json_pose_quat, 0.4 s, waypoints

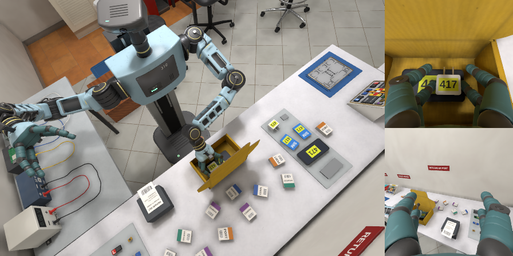R 317 -435 482, 91 37 -19, 37 -93 -5, 112, tips 19 -66 131, 19 66 131, -19 66 131, -19 -66 131. L 542 -44 40, 64 0 -77, 0 -100 0, 59, tips 19 38 131, 19 -38 131, -19 -29 133, -19 28 133. Base. Camera 741 -168 962, -42 17 -89, 59 79 -13
{"right": {"position": [0.317, -0.435, 0.482], "rotation": [0.137, -0.761, -0.128, -0.621], "gripper": 0.112, "thumb": [0.019, -0.066, 0.131], "index": [0.019, 0.066, 0.131], "middle": [-0.019, 0.066, 0.131], "ring": [-0.019, -0.066, 0.131]}, "left": {"position": [0.542, -0.044, 0.040], "rotation": [0.001, 0.940, 0.000, 0.342], "gripper": 0.059, "thumb": [0.019, 0.038, 0.131], "index": [0.019, -0.038, 0.131], "middle": [-0.019, -0.029, 0.133], "ring": [-0.019, 0.028, 0.133]}, "base": [0.000, 0.000, 0.000]}

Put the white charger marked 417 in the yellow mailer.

{"right": {"position": [0.317, -0.434, 0.483], "rotation": [0.136, -0.761, -0.129, -0.622]}, "left": {"gripper": 0.064, "thumb": [0.019, 0.041, 0.131], "index": [0.019, -0.041, 0.131], "middle": [-0.019, -0.033, 0.133], "ring": [-0.019, 0.032, 0.133]}}
